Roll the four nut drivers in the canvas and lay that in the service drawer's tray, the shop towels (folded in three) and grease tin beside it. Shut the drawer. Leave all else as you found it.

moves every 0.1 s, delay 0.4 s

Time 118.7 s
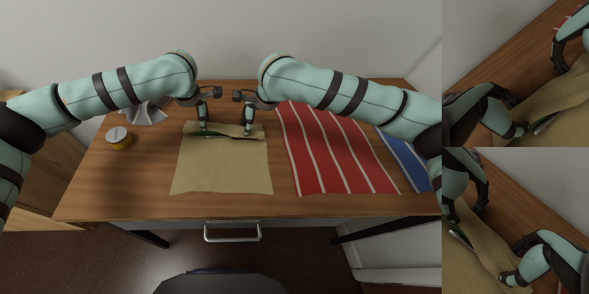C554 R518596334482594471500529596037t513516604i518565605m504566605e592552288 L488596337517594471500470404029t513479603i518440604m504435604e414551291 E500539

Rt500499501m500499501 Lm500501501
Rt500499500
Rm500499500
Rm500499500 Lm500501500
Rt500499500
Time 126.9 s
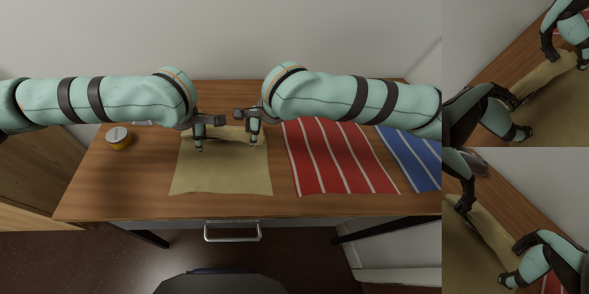C554 R520590322489598483500518598045t513511605i518568605m504568605e598546285 L487589318510598483500483402044t513489604i518433605m503432605e409543289 E500539

R501498505i500502500m500502500 L502500507501500499500
R500498506t500497500i500502500m500502500 L501502504
R499498506m500502500 L500504502
R499498505 L500505502
R500498504i500501500 L501504501
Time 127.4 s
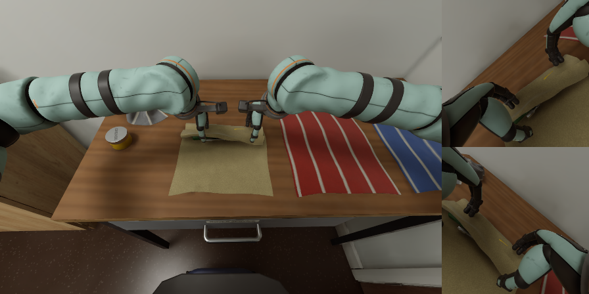C554 R521589325483597483500517599053t512507605i518572605m504572605e599547284 L489590325513598482500482402044t513489604i518433605m503432605e411545290 E500539

R500498503 L501502500
hold
hold
hold
L500499499
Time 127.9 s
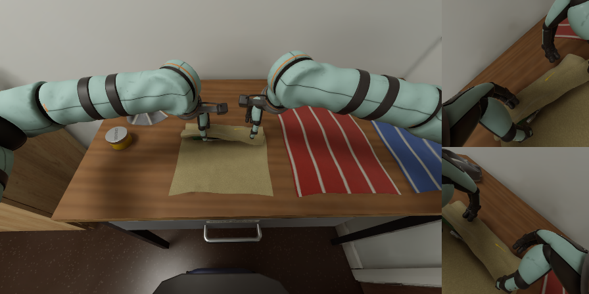C554 R521589329483597483500517599057t512505605i518574605m503574605e598547285 L490592327514598483500483402044t513489604i518433605m503432605e411547290 E500539

L500500499
L500501499
L500501498
L500501498
L500501497
L500500497
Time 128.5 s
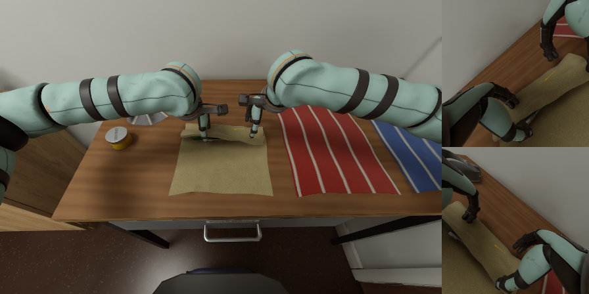C554 R521589329483597483500517599057t512505605i518574605m503574605e598547285 L490593327514598483500483401044t513489604i518433605m503432605e411548290 E500539

L500500496
L500500495
L500499494
L500499493
L500500492
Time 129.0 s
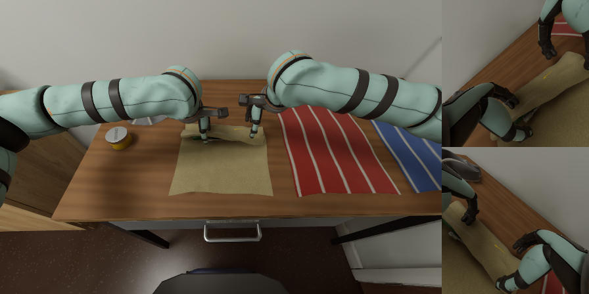C554 R521589329483597483500517599057t512505605i518574605m503574605e598547285 L490594326514598483500483401044t513489604i518433605m503432605e411548290 E500539

L500500492
L500500492
L500500493
L500500493
L500499494
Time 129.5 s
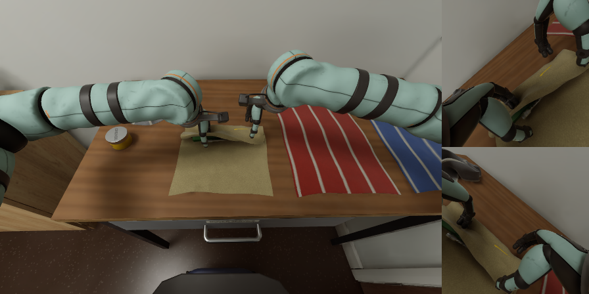C554 R521589329483597483500517599057t512505605i518574605m503574605e598547285 L490595323514598483500483401044t513489604i518433605m503432605e410548290 E500539

L500499495
L500500495
L500500496
hold
hold
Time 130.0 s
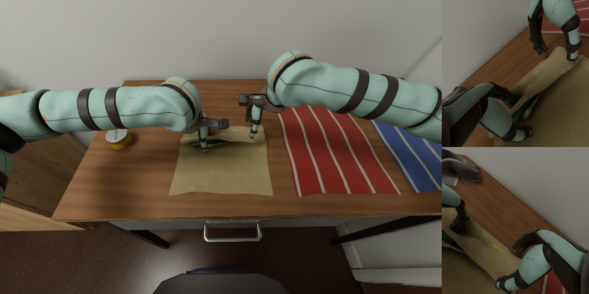C554 R521589329483597483500517599057t512505605i518574605m503574605e598547285 L490595320514598483500483401044t513489604i518432605m503432605e410548290 E500539

hold
L500499499499500500500t500499500
L500498500498500500500t500498500i500502500m500502500
L499498501496500500500t500496500m500501500
L499498502494500500500t500498500i500502500m500501500
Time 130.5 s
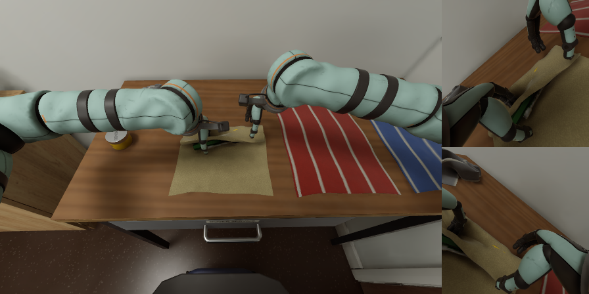C554 R521589329483597483500517599057t512505605i518574605m503574605e598547285 L490596319514598483500483401044t513489604i518432605m503432605e410548290 E500539

L499498503494500500500t500498500
L500497503494500500500t500494499i500504499m500502500
L500497502494500500500t500497500i500504500m500504500
L500498502494500500500t500496500i500505500
L499498502495500500500m500504501
